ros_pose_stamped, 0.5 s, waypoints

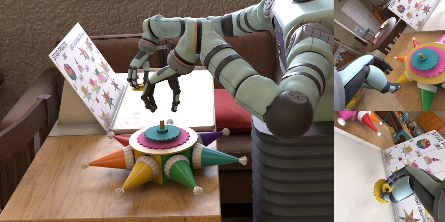R 543 -287 83, 1 -1 -100, 70 72 0, 22, tips 13 21 104, 18 54 105, 3 56 106. L 413 280 223, 0 0 -100, -97 25 0, 36, tips 13 -15 105, 18 -64 105, 3 -64 105. Base. Camera 297 1504 716, 8 -92 -38, -100 -6 -7
right_pose: {position: {x: 0.5427, y: -0.2873, z: 0.0826}, orientation: {x: 0.377, y: 0.926, z: -0.003, w: 0.005}}
right_gripper: {position: 0.0217}
right_thumb: {thumb_x: 0.0128, thumb_y: 0.0206, thumb_z: 0.1044}
right_index: {index_x: 0.0175, index_y: 0.0543, index_z: 0.1049}
right_middle: {middle_x: 0.0034, middle_y: 0.0555, middle_z: 0.1057}
left_pose: {position: {x: 0.4134, y: 0.2800, z: 0.2233}, orientation: {x: -0.613, y: 0.790, z: -0.001, w: 0.000}}
left_gripper: {position: 0.0364}
left_thumb: {thumb_x: 0.0128, thumb_y: -0.0148, thumb_z: 0.1047}
left_index: {index_x: 0.0181, index_y: -0.0639, index_z: 0.1050}
left_middle: {middle_x: 0.0033, middle_y: -0.0638, middle_z: 0.1052}
base: {forward: 0.0000, left: 0.0000, turn_left: 0.000}

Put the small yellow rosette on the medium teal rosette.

right_pose: {position: {x: 0.4981, y: -0.1054, z: 0.1297}, orientation: {x: 0.362, y: 0.932, z: -0.001, w: 0.002}}
right_gripper: {position: 0.0069}
right_thumb: {thumb_x: 0.0137, thumb_y: 0.0314, thumb_z: 0.1022}
right_index: {index_x: 0.0179, index_y: 0.0487, index_z: 0.1032}
right_middle: {middle_x: 0.0036, middle_y: 0.0509, middle_z: 0.1043}
left_pose: {position: {x: 0.4133, y: 0.2803, z: 0.2234}, orientation: {x: -0.613, y: 0.790, z: -0.002, w: 0.000}}
left_thumb: {thumb_x: 0.0126, thumb_y: -0.0142, thumb_z: 0.1046}
left_middle: {middle_x: 0.0036, middle_y: -0.0633, middle_z: 0.1051}
base: {forward: 0.0001, left: -0.0002, turn_left: 0.000}
